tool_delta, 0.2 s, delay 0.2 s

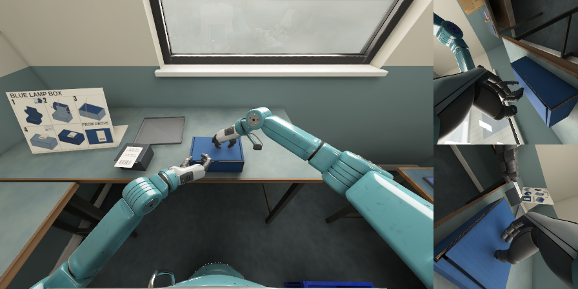R 34 473 449, 0 94 34, -100 -1 1, 29, tips 15 24 125, 21 69 126, 4 69 125. L -74 420 331, 1 34 94, -100 0 1, 30, tips 15 -25 124, 21 -69 126, 4 -69 125. Base. Head 0 46. Camera 578, 0 72 69, 100 0 0

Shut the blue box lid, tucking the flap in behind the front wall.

R502499510500500500501t500500500i500501499m500500500 L500500500500500500501t500500500i500499500m500500500 B500500500
